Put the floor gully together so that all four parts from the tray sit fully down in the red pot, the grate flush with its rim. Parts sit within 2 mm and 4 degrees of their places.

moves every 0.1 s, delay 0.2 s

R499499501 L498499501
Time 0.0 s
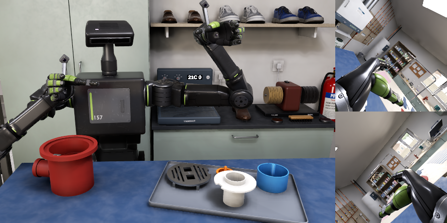C517 R441543454584486448446472421096t515488623i521606624m504606625r487607622l472604602e357605483 L537510480458501409410515541096t515512623i521394624m504394625r487393622l472396602e575576547

hold
Li501500500r500511501l500502501
Li502500500m501500500r500542494l502524507
Li502500500m502500500r502563467l506554496
Lr503551448l507561468
Ll505539455
Ll501511465
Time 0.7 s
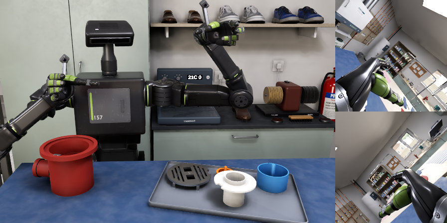C517 R441543454584486448446472421096t515488623i521606624m504606625r487607622l472604602e358605483 L537510480458501409410515541096t515512623i523395624m505394625r488449603l476437606e575576547

Ll500499484
Lt500499500i501501500m500501500r500500495l500499494
R496499500 L500499500501500499500t500488501i501515501m500512500l501500497
R494499498500501500500 L501501499502501498500i500515501
R490499496500503500500 L502503498505503496500t500486501i500513500m500512500
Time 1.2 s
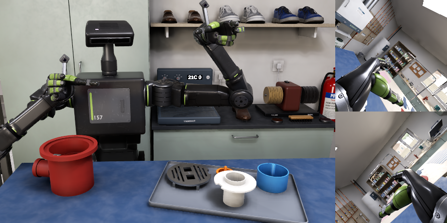C517 R441543454584486448446472421096t515488623i521606624m504606625r487607622l472604602e358605483 L537510480458502409410515541096t515511623i524396625m506395625r490460568l478461561e575576547

R486499494500504500500 L505505497510504494500t500488500i500512500m500512500
R480499492500505500500 L506506497513503492500t500487500i500512500m500512500
R475499490500507500500e484499508 L505506496514503490500t500487500i500512500m500512500
R471499488500508500500e481498510 L504505496514503489500t500488500i500512500m500512500
R468500488500509499500e481499511 L504505496514503488500t500490500i500512500m500512500
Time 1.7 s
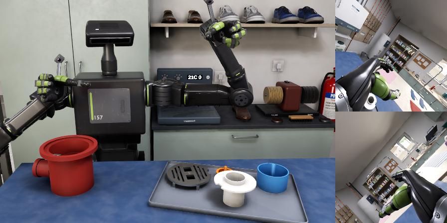C517 R433543451580486442440472425096t515488623i521606624m504606625r487607622l472604602e354606485 L540514478455521413414516548057t515490624i524420625m506416625r490460566l479461560e574575547

R465499489500510499500e480499512 L504505496514503488500t500491500i500505500m500512500
R463498489500510500500e477498515 L504505496513502487500t500491500i500505500m500505500
R460499490500511500500e476497517 L504505496512502487500t500497500i500503500m500505500
R458500491500512500500e476497519 L503505496512502487500t500496500e494487492
R457499493500512500500e477496520 L503505496512502486500t500497499i500502499m500503499l500500499e495485496
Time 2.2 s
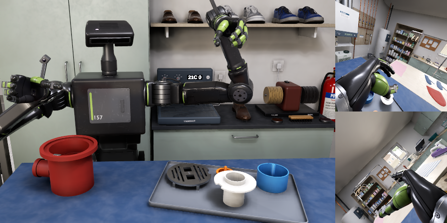C517 R415543443568486429428473436096t515488623i521606624m504606625r487607622l472604602e342604492 L543519476459553425421521558028t515475625i524432625m506431625r490460566l479461560e572569539

R457498495500511500500e477495521 L504504497511502486500t501488497i499506499m500506498r500500498l500500498e497485500
R458498497500511500500e478495522 L504505496511502486500t500499500i500500501m501501500r500499500l500500499e497487501
R459498498500511500500e479494523 L504506496511502485500i500499501l500500501e497488501
R460499500500511500500e480493524 L504507496510502485500l500500501e498489502
R463499501500510500500e481492524 L504507496509502485500m500499500e498491503
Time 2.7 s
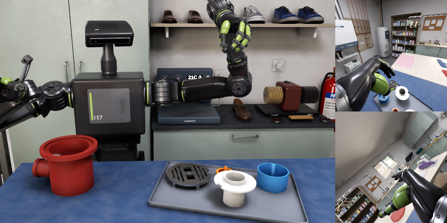C517 R391542439552486415416473453096t515488623i521606624m504606625r487607622l472604602e329602503 L547523474474577442430527567017t515468623i523436626m506436625r490460566l479461559e570562537

R466499502500509500500e483491522 L505507495508503485500e499492503
R469499503500508500500e485491521 L505508495508504484500e499495502
R474499504500507500500e488491519 L505510495508504484500
R478499504500506500500e491491516 L506511495507504484500
R484499503500505500500e493493512 L507512494506505484500
